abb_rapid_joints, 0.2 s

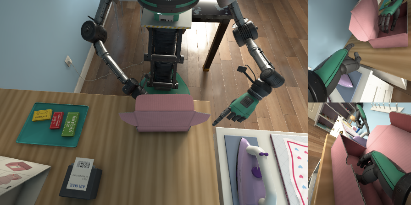R joints 50 30 -69 79 99 -24 -51, 537 36 827, 20 39 -90, 40 80 44, 28, tips 15 25 124, 21 68 125, 4 69 125, -13 70 122, -28 71 110. L joints 27 38 -5 85 70 -72 -42, 555 306 903, 10 -12 -99, -72 67 -16, 0, tips 32 -83 88, 27 -143 97, 5 -40 64, -10 -37 59, -21 -38 54. Torso joints 293. Base. Camera 861 28 1551, -47 -6 -88, -10 99 -2
T_ROB_R: MoveAbsJ [49.7,29.7,-68.9,78.6,98.6,-23.5,-51.3], vmax, fine, tool0;
T_ROB_R: g_MoveTo 28.3;
T_ROB_R: Set_thumb [14.8,25.1,123.9];
T_ROB_R: Set_index [21.1,68.2,125.4];
T_ROB_R: Set_middle [4.1,68.6,125.3];
T_ROB_R: Set_ring [-12.8,69.6,121.8];
T_ROB_R: Set_little [-27.6,71.2,109.5];
T_ROB_L: MoveAbsJ [27.1,38.0,-5.4,85.4,69.6,-71.5,-42.2], vmax, fine, tool0;
T_ROB_L: g_MoveTo 0.0;
T_ROB_L: Set_thumb [31.6,-83.0,87.8];
T_ROB_L: Set_index [27.0,-143.5,96.6];
T_ROB_L: Set_middle [5.5,-40.2,63.7];
T_ROB_L: Set_ring [-10.2,-37.0,58.9];
T_ROB_L: Set_little [-21.2,-37.7,54.3];
Set_torso [293.3];
Set_base [0.0,0.0,0.0];

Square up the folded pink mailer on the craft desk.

T_ROB_R: MoveAbsJ [48.8,29.3,-68.6,77.7,99.2,-23.5,-53.0], vmax, fine, tool0;
T_ROB_R: g_MoveTo 44.2;
T_ROB_R: Set_thumb [14.1,9.4,125.1];
T_ROB_R: Set_index [21.0,68.3,125.0];
T_ROB_R: Set_middle [4.1,68.8,124.9];
T_ROB_R: Set_little [-26.9,70.7,110.0];
T_ROB_L: MoveAbsJ [30.0,34.4,-9.2,82.9,66.0,-68.9,-41.1], vmax, fine, tool0;
T_ROB_L: Set_thumb [31.6,-83.0,87.9];
T_ROB_L: Set_index [27.1,-143.9,96.4];
T_ROB_L: Set_middle [5.5,-40.5,63.8];
T_ROB_L: Set_ring [-10.8,-36.4,59.1];
T_ROB_L: Set_little [-20.9,-37.8,54.3];
